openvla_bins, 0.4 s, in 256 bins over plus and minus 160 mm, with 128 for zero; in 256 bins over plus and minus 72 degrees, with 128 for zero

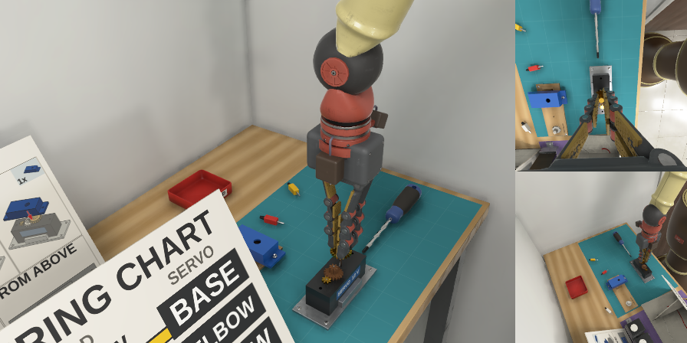R 124 99 772, 6 83 55, 78 30 -55, 9. Camera 613, -5 -83 -55

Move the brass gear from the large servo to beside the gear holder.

97 119 127 128 128 128 0
